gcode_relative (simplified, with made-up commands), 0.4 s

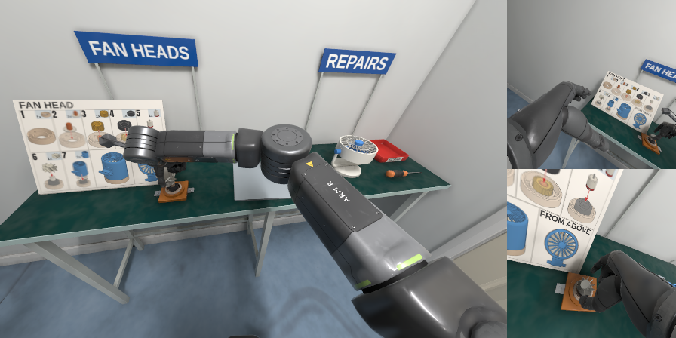R 648 29 76, 8 15 -99, 87 -50 -1, 35, tips 15 13 124, 15 81 125, 6 43 74, -10 40 66, -22 39 60. L 380 437 284, 58 -64 -50, -80 -56 -22, 96, tips 15 12 123, 21 -106 124, 4 -106 125, -13 -107 122, -28 -104 102. Base. Head -25 32. Camera 153 -35 481, 68 -36 -64, -41 -91 7

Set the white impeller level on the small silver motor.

T1 G91 G1 X1.0 Y2.9 Z-12.8 A-6.6 B4.1 C-0.2 S35.1
